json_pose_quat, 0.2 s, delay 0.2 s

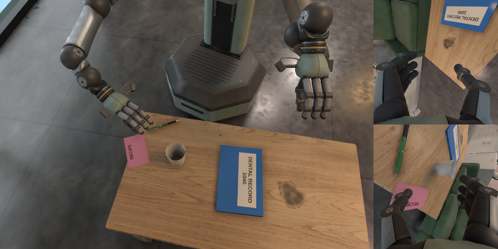R 659 20 95, 12 83 -55, 8 54 84, 98, tips 0 -60 145, 23 55 147, 0 55 147, -23 55 147. L 462 478 266, 63 34 -70, -61 -34 -72, 77, tips 0 49 145, 23 -46 147, 0 -46 147, -23 -46 147. Camera 961 411 874, -43 -28 -86, -49 87 -4
{"right": {"position": [0.659, 0.020, 0.095], "rotation": [0.031, 0.065, 0.878, 0.474], "gripper": 0.098, "thumb": [0.000, -0.060, 0.145], "index": [0.023, 0.055, 0.147], "middle": [0.000, 0.055, 0.147], "ring": [-0.023, 0.055, 0.147]}, "left": {"position": [0.462, 0.478, 0.266], "rotation": [0.332, -0.792, 0.471, -0.202], "gripper": 0.077, "thumb": [0.000, 0.049, 0.145], "index": [0.023, -0.046, 0.147], "middle": [0.000, -0.046, 0.147], "ring": [-0.023, -0.046, 0.147]}}

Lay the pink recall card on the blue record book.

{"right": {"position": [0.671, -0.048, 0.077], "rotation": [0.082, 0.134, 0.807, 0.569], "gripper": 0.071, "thumb": [0.000, -0.049, 0.146], "index": [0.023, 0.038, 0.147], "middle": [0.000, 0.038, 0.147], "ring": [-0.023, 0.038, 0.147]}, "left": {"position": [0.462, 0.478, 0.267], "rotation": [0.333, -0.791, 0.471, -0.202], "thumb": [0.000, 0.048, 0.145], "index": [0.023, -0.047, 0.147], "middle": [0.000, -0.047, 0.147]}}
